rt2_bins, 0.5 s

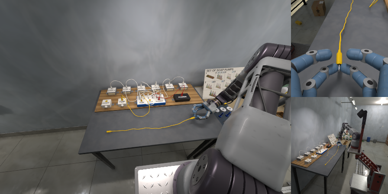R 604 -225 89, -20 81 -55, 97 22 -4, 22, tips 18 -19 131, 18 19 130, -18 8 144, -18 -10 144. Base. Head -6 45. Camera 231 182 692, 71 -7 -70, -10 -100 0

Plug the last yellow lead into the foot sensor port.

0 173 157 166 69 143 161 210 128 128 128 128 128 128 128 128 128 128 128 128 128 128 128 128 128
